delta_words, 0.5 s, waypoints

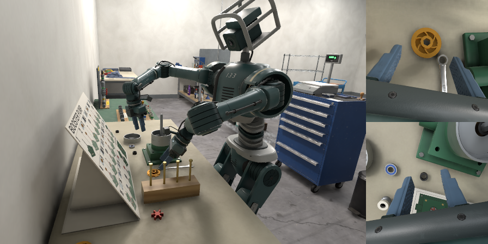R -203 384 1121, 18 98 8, 74 -8 -67, 42. L -70 467 916, -59 81 -3, -5 0 100, 74. Base. Camera 523, 1 29 96, 100 -4 0

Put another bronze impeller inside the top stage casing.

R left 10 down 26 away 7 tipnear 1 cw 38 tipright 10 L up 1 B500500500
